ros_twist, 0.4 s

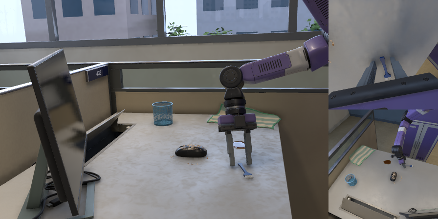R 379 -86 766, -13 39 -91, -95 -31 0, 40. Camera 323 945 1184, 27 -94 -23, -96 -26 -5

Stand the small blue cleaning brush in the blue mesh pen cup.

twist: {linear: {x: 0.000, y: 0.000, z: -0.001}, angular: {x: 0.01, y: 0.00, z: 0.00}}
gripper: {position: 0.010}
